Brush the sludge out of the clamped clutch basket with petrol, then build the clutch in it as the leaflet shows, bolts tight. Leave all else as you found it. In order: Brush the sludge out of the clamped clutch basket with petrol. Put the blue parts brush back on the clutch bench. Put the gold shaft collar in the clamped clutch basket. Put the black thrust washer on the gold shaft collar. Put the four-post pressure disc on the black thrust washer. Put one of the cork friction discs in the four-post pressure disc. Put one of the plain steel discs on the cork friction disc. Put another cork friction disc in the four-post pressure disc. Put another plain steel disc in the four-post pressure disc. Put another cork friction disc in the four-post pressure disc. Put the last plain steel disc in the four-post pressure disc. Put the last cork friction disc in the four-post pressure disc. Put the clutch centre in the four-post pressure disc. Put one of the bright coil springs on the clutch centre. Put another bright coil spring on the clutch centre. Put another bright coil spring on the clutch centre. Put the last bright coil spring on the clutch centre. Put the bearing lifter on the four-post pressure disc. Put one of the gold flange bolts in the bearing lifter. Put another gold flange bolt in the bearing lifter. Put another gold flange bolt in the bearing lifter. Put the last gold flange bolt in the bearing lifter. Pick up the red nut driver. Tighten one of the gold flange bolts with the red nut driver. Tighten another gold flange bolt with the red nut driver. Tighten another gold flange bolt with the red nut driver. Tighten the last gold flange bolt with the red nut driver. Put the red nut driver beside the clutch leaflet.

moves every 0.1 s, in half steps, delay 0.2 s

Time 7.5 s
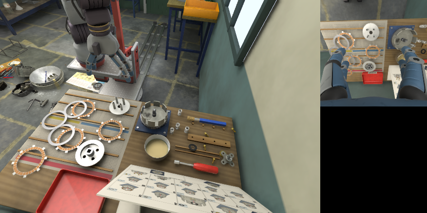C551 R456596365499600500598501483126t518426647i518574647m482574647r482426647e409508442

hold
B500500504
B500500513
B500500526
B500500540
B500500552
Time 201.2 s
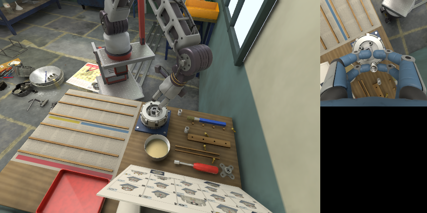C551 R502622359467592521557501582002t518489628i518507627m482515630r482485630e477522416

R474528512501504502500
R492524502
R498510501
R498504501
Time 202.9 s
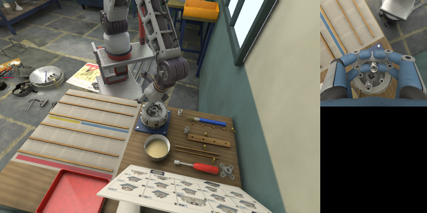C551 R490636365466591525562501579002t518489628i518507627m482514630r482485630e474522414

hold
Rt500499500i500501500m500494497r500506497
Rt500497501i500505502m500498499r500502499
Rt500494502i500510503m500502500r500498500
Rt500494503i500511504m500504501r500496501
Rt500496502
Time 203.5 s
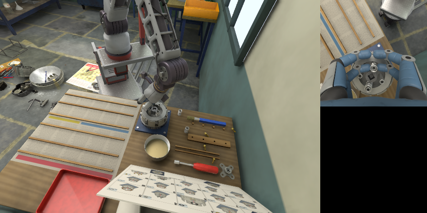C551 R490636365466591525562502579004t518488628i518508627m482515630r482485630e474522414

hold
Rm500501500
hold
hold
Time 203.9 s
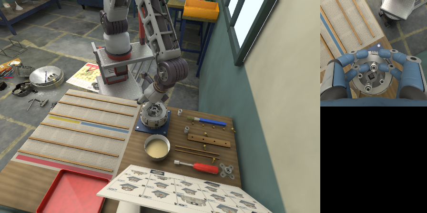C551 R490636365466591525562502579020t518482631i518518631m482518631r482482630e474522414

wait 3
R500478500t500499500i500501500m500501500r500499500
R506458500499494498500
R535456504499478496500
R567470507498462494500
R586492508498454494500
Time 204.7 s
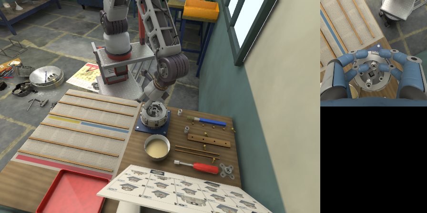C551 R491631365466591524560501580022t518481631i518519631m482519631r482481631e473520416

R592516508499456496500
R593534510499458496500
R586544510499460496500
R571558506499464498500
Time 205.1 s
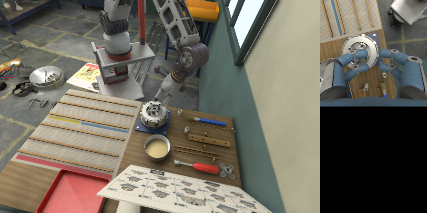C551 R505628366464592514537500593023t518481631i518519631m482519631r482480631e482521421

R556568505500470500500
R535558504500478500500
R516542504500486500500
R502524501
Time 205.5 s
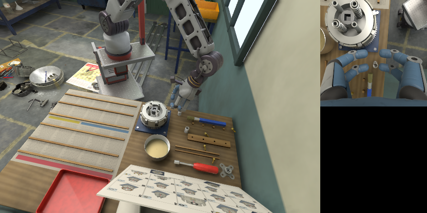C551 R522639367463593503509500600023t518481631i518519631m482519631r482480631e493529421

R500512500
hold
hold
R500500500
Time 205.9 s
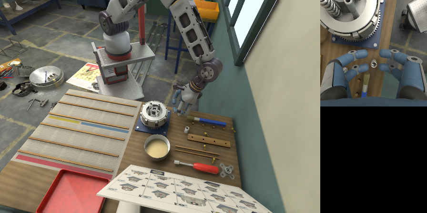C551 R525647367462593500501500600023t518481631i518519631m482519631r482480631e496532420

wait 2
R500514500500498500500
R500526500
R500532500
R500526500
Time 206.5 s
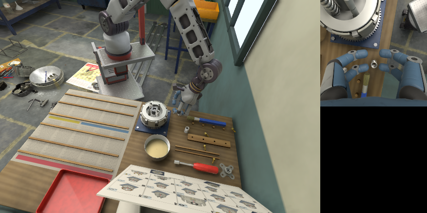C551 R525649367462593500500500600023t518481631i518519631m482519631r482480631e496533420

R500518500
hold
hold
hold
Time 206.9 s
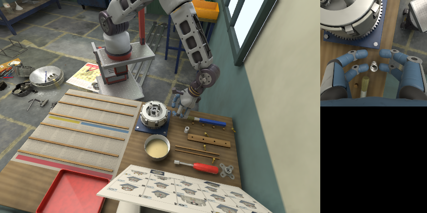C551 R525654367462593500500500600023t518481631i518519631m482519631r482480631e498535418

Rt500504500i500496500m500496500r500504500
Rt500506500i500495500m500495500r500505500
Ri500495500m500495500r500505500
Rt500504500i500495500m500495500r500505500
Rt500498499i500498499m500498499r500502499
Rt500500498i500496497m500495497r500505497
